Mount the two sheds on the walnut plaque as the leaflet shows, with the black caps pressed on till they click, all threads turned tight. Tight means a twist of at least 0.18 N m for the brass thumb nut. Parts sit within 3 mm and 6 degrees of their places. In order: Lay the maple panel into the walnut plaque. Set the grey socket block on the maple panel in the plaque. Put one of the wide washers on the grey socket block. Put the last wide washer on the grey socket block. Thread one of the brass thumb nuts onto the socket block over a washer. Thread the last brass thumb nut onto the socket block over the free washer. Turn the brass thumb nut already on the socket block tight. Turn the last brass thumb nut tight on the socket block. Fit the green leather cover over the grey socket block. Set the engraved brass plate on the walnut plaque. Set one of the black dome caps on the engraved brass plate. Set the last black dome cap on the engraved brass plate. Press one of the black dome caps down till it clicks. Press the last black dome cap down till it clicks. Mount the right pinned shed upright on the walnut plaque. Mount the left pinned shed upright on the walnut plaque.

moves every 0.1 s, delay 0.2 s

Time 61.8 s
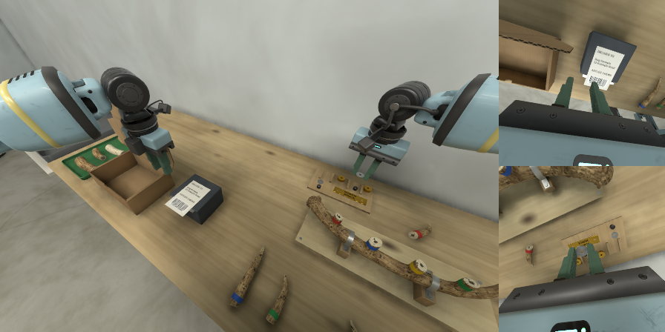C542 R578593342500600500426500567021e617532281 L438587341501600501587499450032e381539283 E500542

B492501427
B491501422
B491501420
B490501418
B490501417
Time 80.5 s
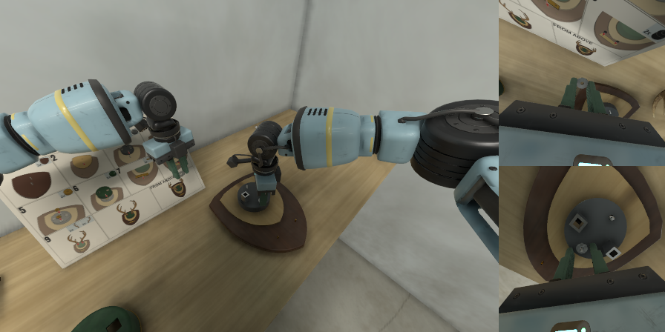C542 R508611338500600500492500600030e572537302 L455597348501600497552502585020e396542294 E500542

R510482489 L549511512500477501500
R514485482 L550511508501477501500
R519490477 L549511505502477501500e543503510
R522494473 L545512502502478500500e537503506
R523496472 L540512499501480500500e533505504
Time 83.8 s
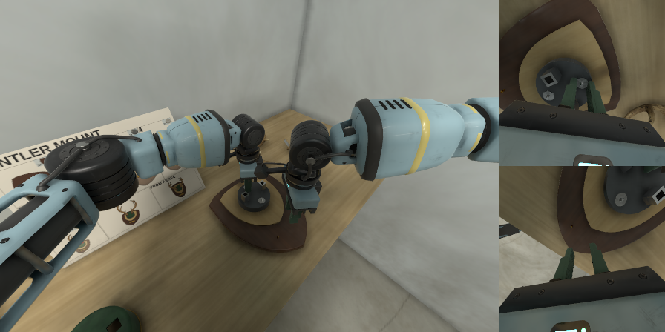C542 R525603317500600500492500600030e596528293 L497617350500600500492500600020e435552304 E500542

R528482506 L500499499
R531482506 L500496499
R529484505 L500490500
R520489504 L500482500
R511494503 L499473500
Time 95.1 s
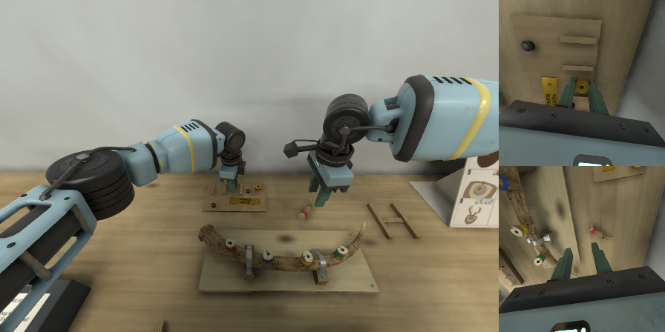C542 R538594326500600499493501600036e604525288 L483626359500600500519500598025e432558303 E500542

R478510523 L500492500500500499500
R478511523501501500500 L499486500
R479511522501502500500 L495478500
R479511522 L489472499e484483500
R479511522 L478470498e475481499
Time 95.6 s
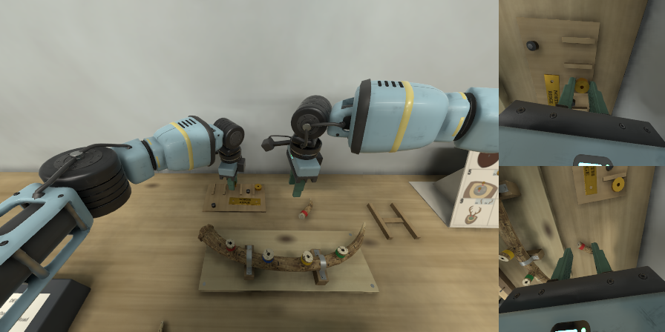C542 R527599337501600499496501600036e590529296 L483621359500600500519500598025e429556303 E500542

R478512522500501500500 L469471496e467483496
R479511523501502500500 L461473495e462485493
R479513522501502500500 L455478494e459487490
R479513522501502501500 L451481495
R480514521 L451486495
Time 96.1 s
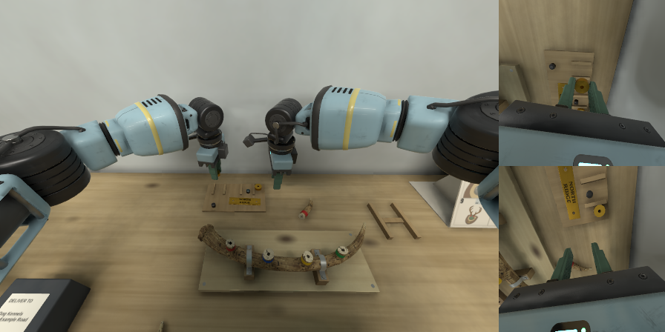C542 R516605349501600500499500600036e575535302 L465606357501600500519500598025e412547300 E500542

R483512519500501500500 L456490495
R485510516500501500500 L463494495
R489508511 L472497497
R493505507501501500500 L482499498
R497503504 L492500499
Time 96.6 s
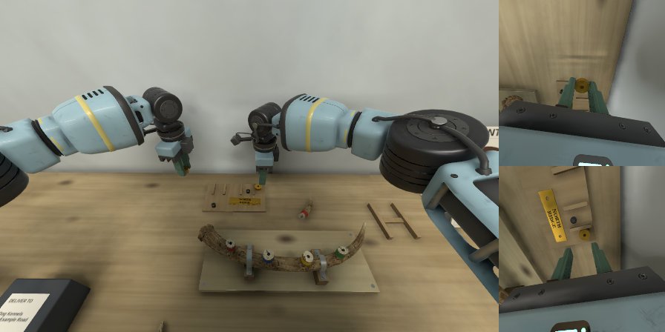C542 R508611358500600499501501600036e560543304 L444601354501600500519500598025e395545294 E500542

hold
L500500500
hold
hold
R500503500
R500507500
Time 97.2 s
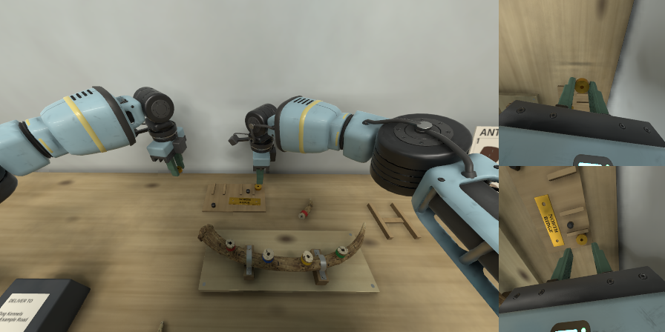C542 R507612359500600500502500600036e558543304 L441601354500600500519500598025e394545293 E500542

R500513500
R500518501
R500520501
R500519500
R500516500
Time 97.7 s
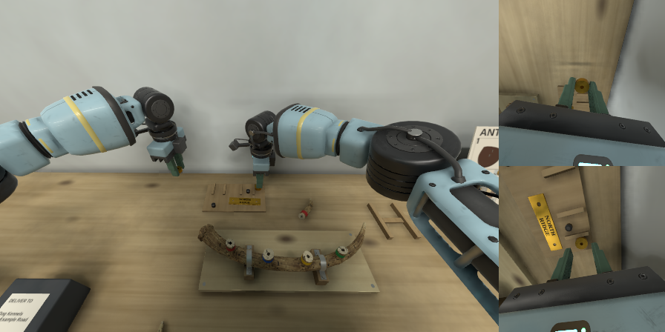C542 R507620359500600500502500600036e557548304 L441601354500600500519500598025e394545293 E500542

R500511500
R500507500
R499505500
hold
hold
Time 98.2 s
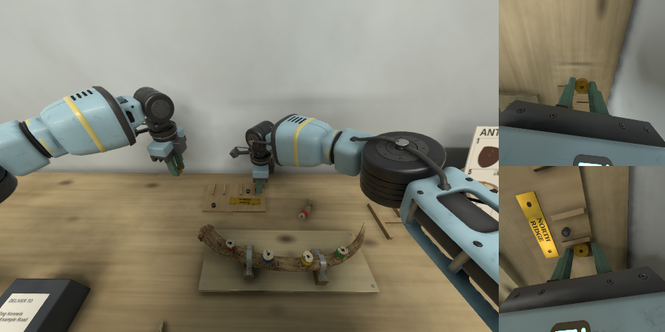C542 R507625359500600500502500600036e556551303 L441601354500600500519500598025e394545293 E500542

hold
R501500500500500500478 L505496497e500495499
L511492494e501492500
R500500500 L520485490
L528481486500499500500
R500499500 L537477483
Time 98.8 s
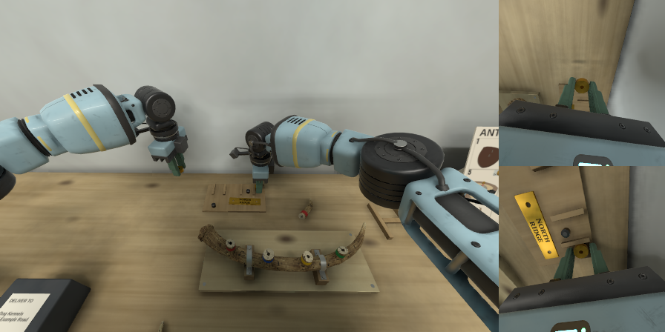C542 R507625359500600500502500600024e556551304 L445599352500600500519500598025e395543293 E500542

R500496500 L544478480
R500490500 L549483479e522489508
R501483499 L551488480e528490510
R504474497 L548494482e529494510
R507467493e517475500 L544497484e529497508
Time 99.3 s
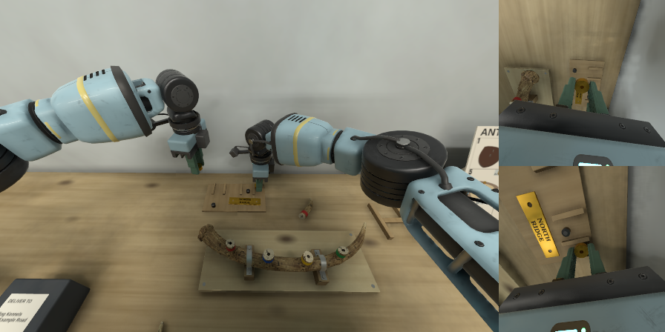C542 R507622359500600500502500600024e557549304 L467588342500600500518500598025e405537298 E500542

R511460489e524469498 L536498487500499499500e525498506
R515456485e528467495 L527499491
R518455481 L514501495
R520454479 L506501498
R521454478
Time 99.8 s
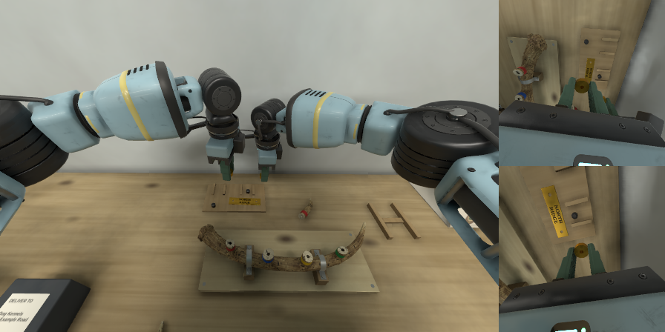C542 R513600352500600500502500600024e570533302 L486587335501600500518500598025e416536301 E500542

R521455477 L500500500
R522455476
R523455476
R523456476
R523457476e525476479
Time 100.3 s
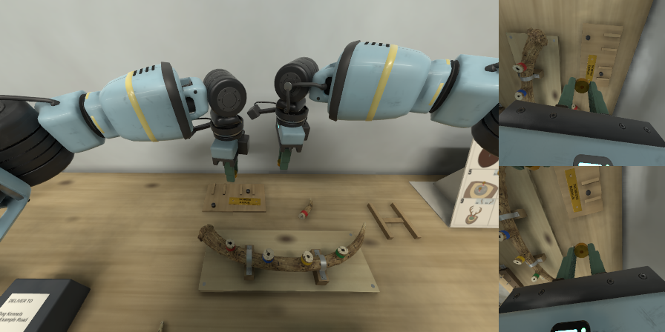C542 R525576340500600500502500600024e587519294 L487587335501600500517500598025e416536301 E500542

R524458475
R525459474
R523464476
R519470480
R514479486
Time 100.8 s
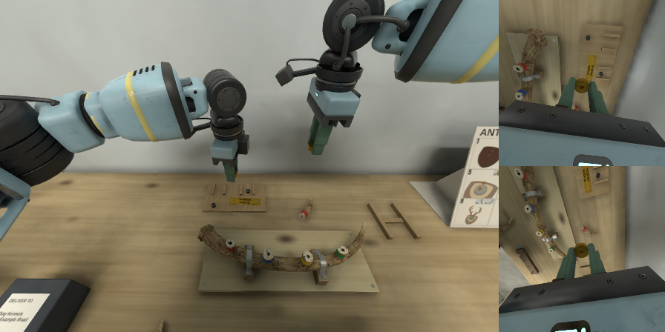C542 R536556328500600500502500600024e600509283 L487587335501600500517500598025e416536301 E500542

R509486491
R504494495
hold
R500500500
hold
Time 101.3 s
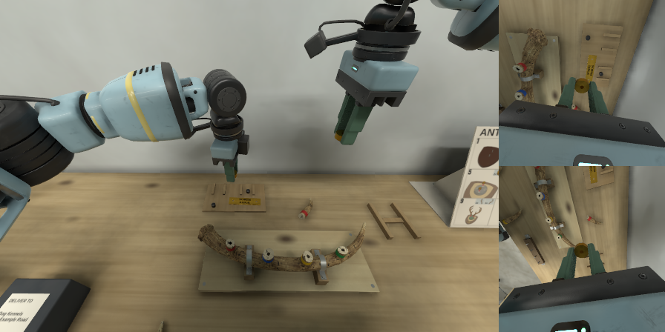C542 R542547322500600500502500600024e604507279 L487587335501600500517500598025e416536301 E500542

hold
B497497499
B493493497
B487489494
B482484491
B477480489
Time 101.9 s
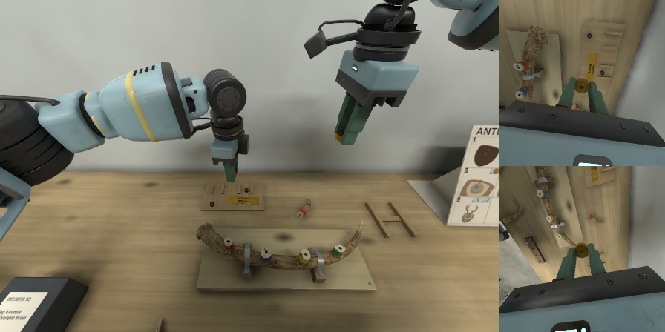C542 R542548322500600500502500600024e604507279 L487587335501600500518500598025e417536300 E500542

B473476488
B469473486
B466469484
B462467482
B460465482
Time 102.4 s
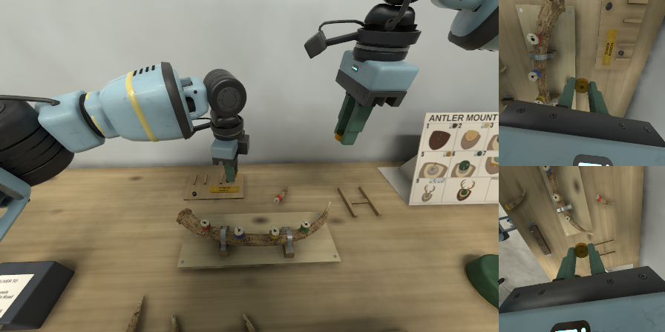C542 R542548322500600500502500600024e604507279 L487587335501600500518500598025e417536301 E500542

B459464481
B459463481
B458463480
B458463481
B459465481
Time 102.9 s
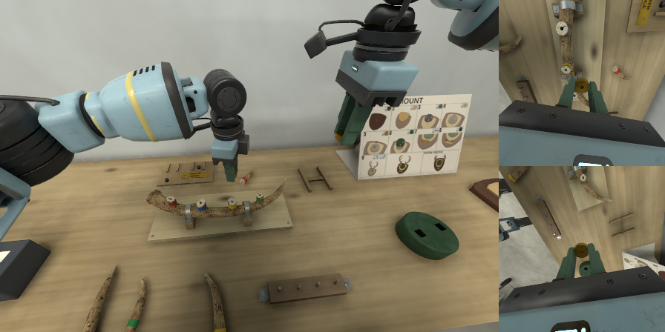C542 R542548322500600500502500600024e604507279 L487587335501600500518500598025e417536301 E500542

B461466482
B464468483
B467470485
B470474486
R499500501 B474477488
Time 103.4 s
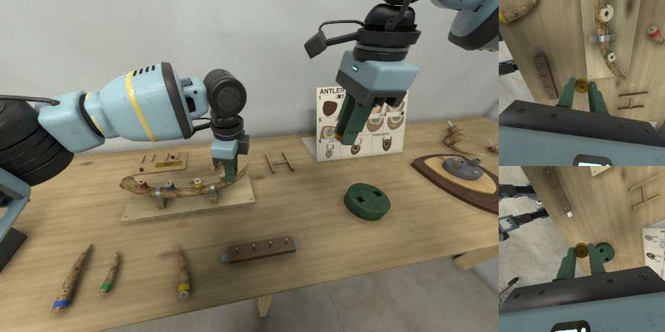C542 R542547322500600500502500600024e603507279 L486587335501600500517500598025e416536301 E500542

B479481490
B484486493
L499501502500500500500 B489490495
B494495497
B499498498
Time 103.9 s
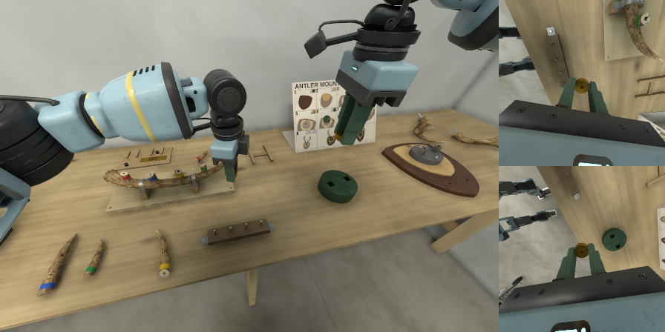C542 R542547322500600500502500600024e603507280 L486587335501600500517500598025e416536301 E500542

B504497498
B508493495
B511490492
B515486489
B519482487
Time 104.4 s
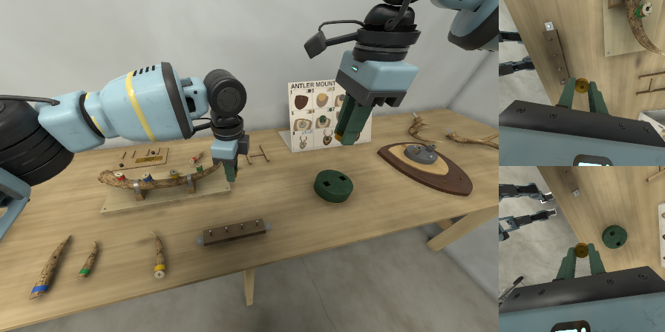C542 R542547322500600500502500600024e604507279 L487587335501600500518500598025e417536301 E500542

B522479485
B525477483
B528474481
B531471478
B533468476
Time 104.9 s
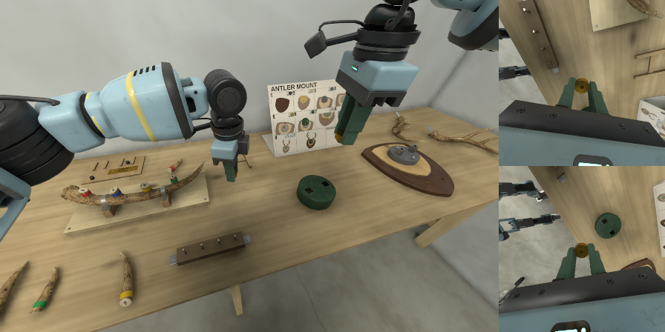C542 R542547322500600500502500600024e602507278 L487587335501600500518500598025e415536299 E500542

B536466475
B538465474
B540463472
B541461471
B542460470
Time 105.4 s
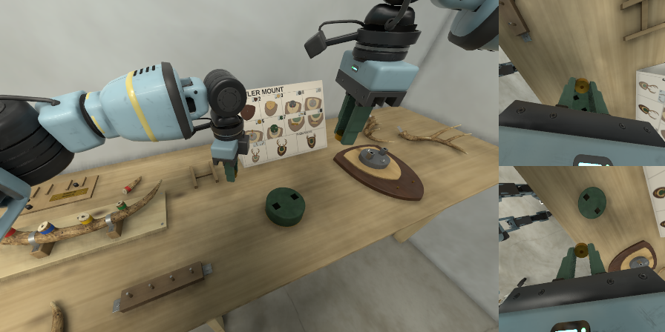C542 R542547322500600500502500600024e601507278 L487587335501600500518500598025e414536298 E500542

B542459470
B543459470
B543460470
B542460470
B542460471
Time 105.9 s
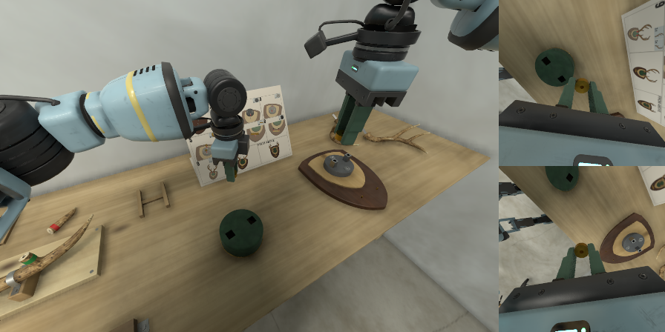C542 R542547322500600500502500600024e604507279 L487587335501600500518500598025e416536301 E500542

B541461472
B540463472
B538464473
B536466474
B534468476
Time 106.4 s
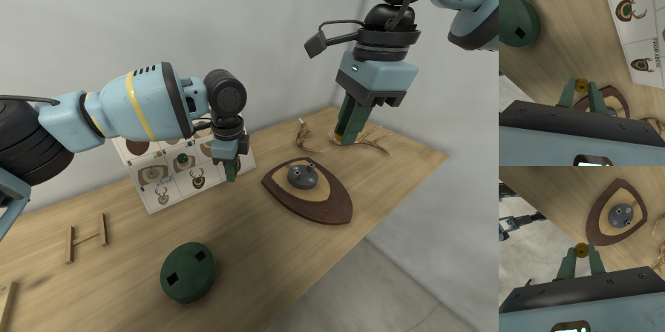C542 R542548322500600500502500600024e604507279 L487587335501600500518500598025e417536301 E500542

B531471478
B529473480
B526476482
B523479484
B519482487
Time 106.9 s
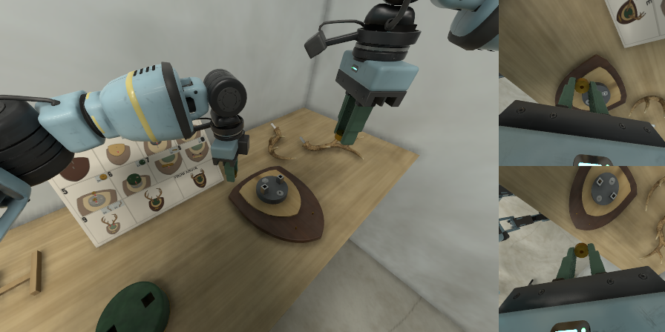C542 R542548322500600500502500600024e604507279 L487587335501600500518500598025e416536301 E500542

B516486489
B512489492
B508493494
B504496497
hold
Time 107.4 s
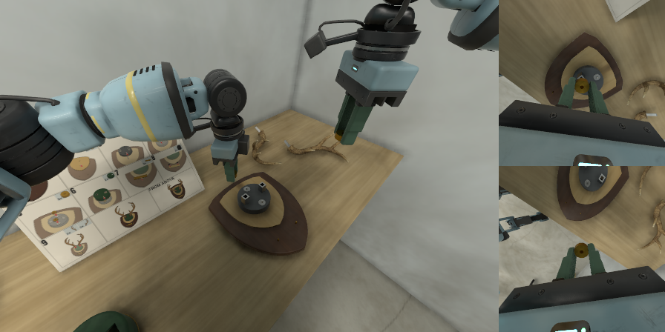C542 R542548322500600500502500600024e603507279 L486587335501600500517500598025e416536300 E500542

hold
hold
hold
hold
L501505503500498500500
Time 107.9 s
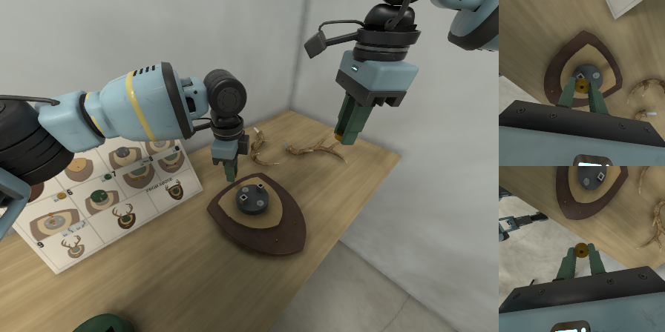C542 R542547322500600500502500600024e604507279 L487587335501600500518500598025e417536301 E500542

L502511506500495500500
L505520512499492500500
L507526517499490500500
L508532519500488500500
L507534519501487501500
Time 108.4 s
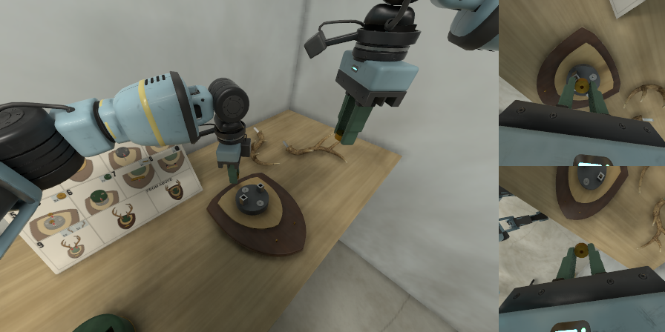C542 R542547322500600500502500600024e604507279 L489597341501600499504501600025e420541302 E500542

L505529515501490501500
L504522511501493500500
L502514505
L501508502
L500503500
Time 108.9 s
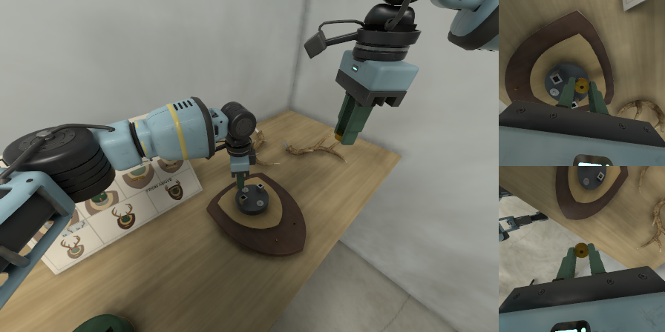C542 R542547322500600500502500600024e604507279 L491609347500600500491500600025e427548303 E500542

hold
hold
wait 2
L501500500
L503501501e504497500
L505503501
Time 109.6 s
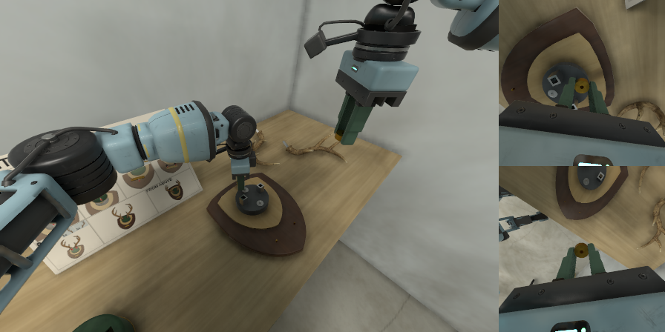C542 R542547322500600500502500600024e604507279 L491609347500600500491500600025e427549303 E500542

L506503500
L506505500
L505505501
L503506501
L502506500
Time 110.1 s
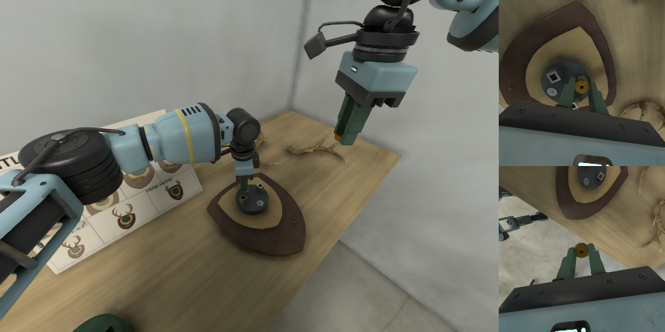C542 R542548322500600500502500600024e604507279 L494612347500600500491500600025e430549304 E500542

L501505500
L500504500
L500503500
L500503499
hold
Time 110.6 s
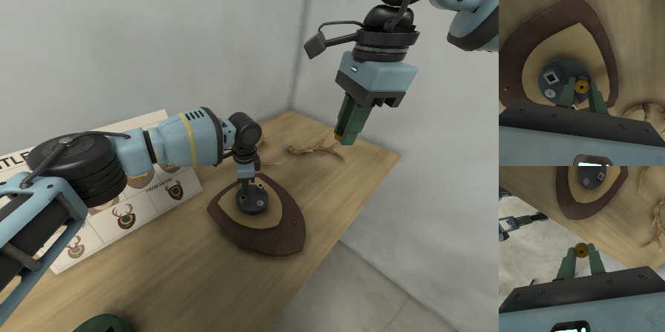C542 R542548322500600500502500600024e604507279 L494614347500600500491500600025e431551303 E500542

L500501500
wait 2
L500501500500512500504
L500501500500527500500
L500501500500542500500e499499500
L500501500500552501500
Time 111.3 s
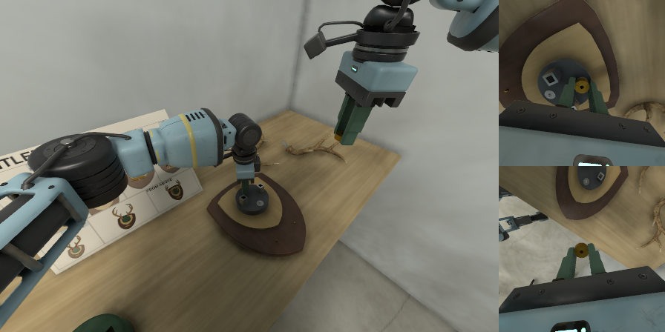C542 R542548322500600500502500600024e604507279 L494615347500600500503500600025e431551304 E500542

L500501500500557501500
L500501500500557500500e500500500
L500501500500558500500
L500501501500558500500
L501501501500557501500e501500500
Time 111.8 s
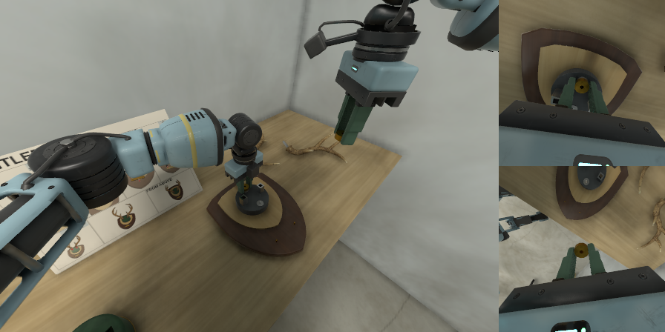C542 R542548322500600500502500600024e604507279 L494615347500600500584500554025e431551304 E500542

L501501501500557501500
L501501501500558500500
L501501500500558500500e499499500
L501501500501557500500
L501501500500557500500
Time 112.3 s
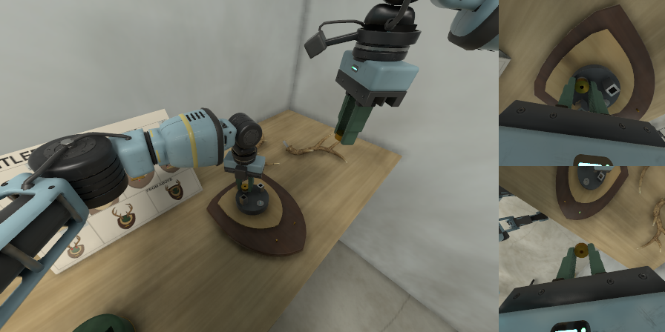C542 R542547322500600500502500600024e604507279 L494614347500600500583500444025e431551303 E500542

L502501500500558500500e501500500
L502501500500558500500
L502501500500557500500
L502501500500558500500e500500499
L502501499500558500500
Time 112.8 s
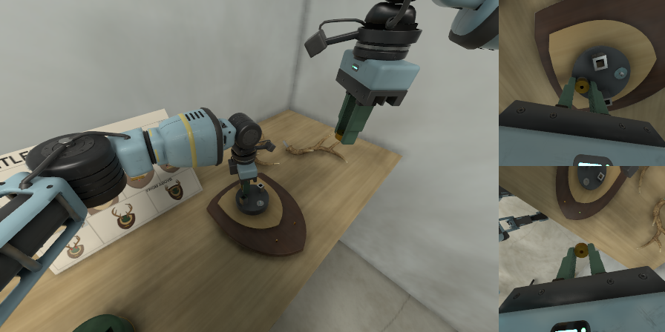C542 R542547322500600500502500600024e604507279 L494614347500600500503500400025e431551303 E500542

L502501499500557500500
L501501499500557500500e500500500
L501501499500557500500
L501501499500558500500
L501501499500558500500e500500500
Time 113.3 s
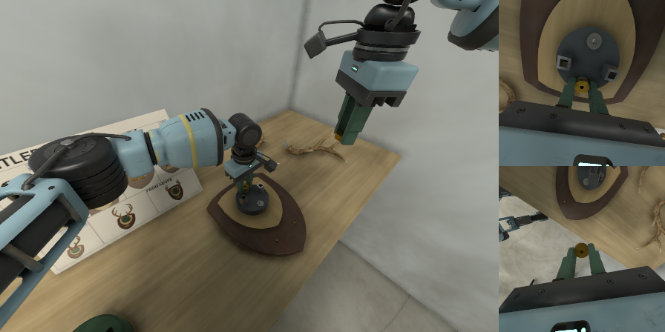C542 R542548322500600500502500600024e604507279 L494615347500600500409500458025e431551303 E500542

L501501499500558500500
L501501499500556500500
L501501499500547500500
L501501499500535500500e500498500
L500501499500520500500
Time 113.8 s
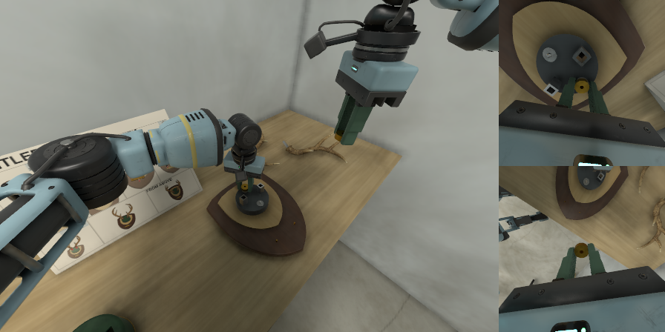C542 R542548322500600500502500600024e604507279 L494615347500600500412500548025e431552303 E500542

hold
hold
hold
L501501499500486500510
L501501499500471500507
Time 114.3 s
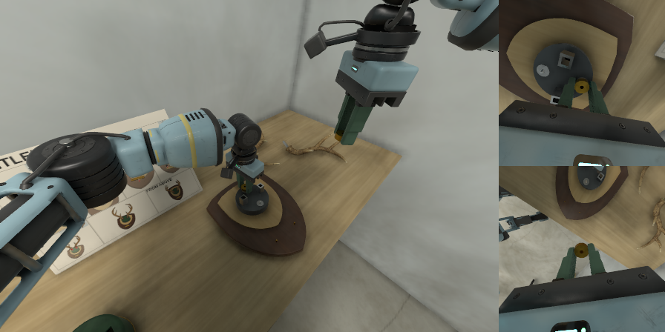C542 R542548322500600500502500600024e604507279 L494615347500600500427500568025e431551303 E500542

L501501499499456500500
L500500500500446500500e500499500
L500500500500441500500
L500499500500440499500e499498500
L500499500500440499500
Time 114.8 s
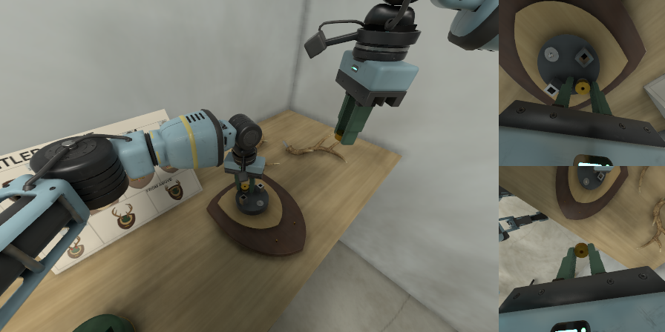C542 R542547322500600500502500600024e604507279 L495615347500600500400500494032e431551303 E500542

L500499500500440500500
L500501500499440500500e501500500
L500500501500440500500
L500500501500440500500
L500500500500441499500e500499501
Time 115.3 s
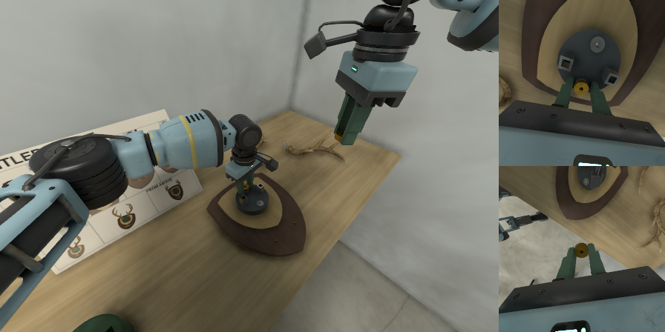C542 R542548322500600500502500600024e604507279 L495615347500600500461500408032e431551303 E500542

L500500500500440499500
L500499500500440500500
L500500500499441500500e502499500
L500500500500441500500
L500500500500440500500
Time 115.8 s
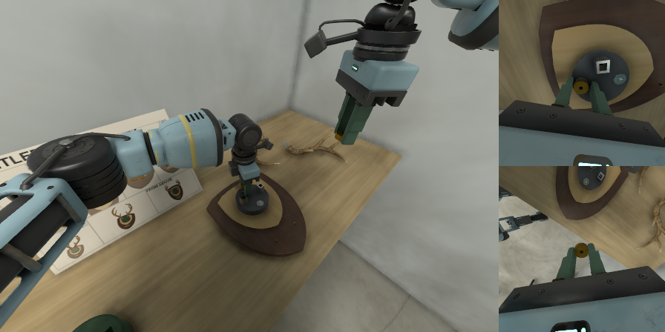C542 R542547322500600500502500600024e604507279 L495615347500600501556500417032e431551303 E500542

L500501500500440499500e500499500
L500500501500440499500
L499499500500441499500
L500501499500441500500e500500500
L499500500500440500500
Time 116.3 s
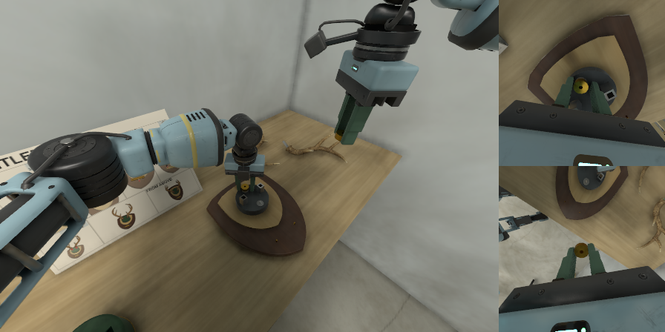C542 R542547322500600500502500600024e604507279 L495615347500600500599500512032e431551303 E500542

L500499500500440499500e500498500
L500500500500442499500
L500500500500451500500
L500501499499464500500
L500500500500480500500
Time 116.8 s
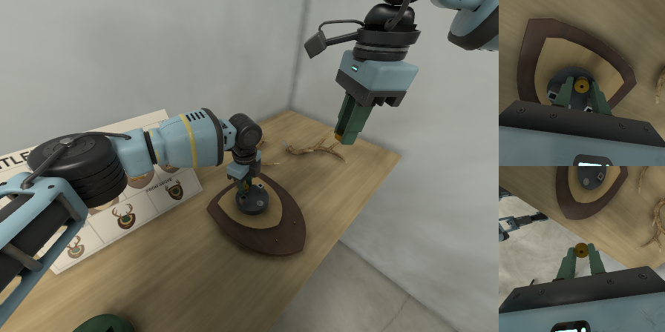C542 R542548322500600500502500600024e604508279 L495615347500600500536500593032e431552304 E500542

hold
hold
hold
L500499500500514500488e499496500
L500499500500529500500
